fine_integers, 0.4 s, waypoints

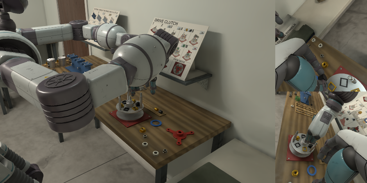R 559 -453 277, 0 0 -100, 49 87 0, 54, tips 22 21 153, 34 95 155, 9 95 154. L 580 -278 182, 9 17 -98, 34 92 19, 5, tips 21 -40 153, 24 -74 155, 9 -56 79. Base. Camera -63 -1185 702, 54 73 -42, 80 -60 0
55903,-45269,27670,7997,30357,-16,5398,2161,2050,15321,3351,9503,15459,862,9472,15435,57956,-27758,18207,5450,30223,2880,490,2125,-3975,15271,2391,-7430,15483,859,-5580,7912,0,0,0

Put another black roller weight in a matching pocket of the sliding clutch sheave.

55903,-45262,27680,7997,30358,-10,5453,2157,2060,15322,3330,9515,15458,849,9458,15434,56123,-26657,13964,11013,28167,3306,0,2212,-4784,15045,2499,-6701,15211,855,-5500,7963,-1,-3,1
